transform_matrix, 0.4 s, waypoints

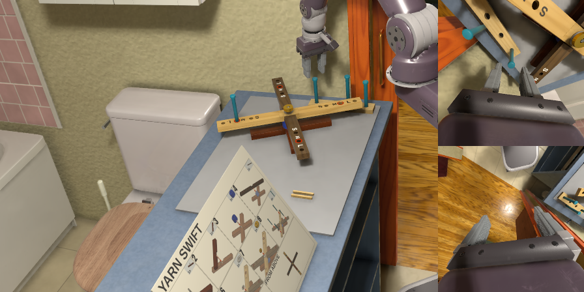R 319 -146 311, 0 0 -100, 0 100 0, 94. L 511 257 140, 12 1 -99, -7 100 0, 39. Base. Camera -1062 898 1078, 81 -15 -57, -29 -94 -16
right matrix: -1.000 0.000 -0.002 0.319 0.000 1.000 -0.001 -0.146 0.002 -0.001 -1.000 0.311; gripper: 0.094
left matrix: -0.990 -0.066 0.124 0.511 -0.065 0.998 0.010 0.257 -0.124 0.002 -0.992 0.140; gripper: 0.039
base: 0.000 0.000 0.000

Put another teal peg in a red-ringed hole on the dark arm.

right matrix: -1.000 0.000 -0.001 0.319 0.000 1.000 -0.001 -0.146 0.001 -0.001 -1.000 0.311
left matrix: -0.991 -0.066 0.115 0.512 -0.066 0.998 0.006 0.257 -0.115 -0.001 -0.993 0.107
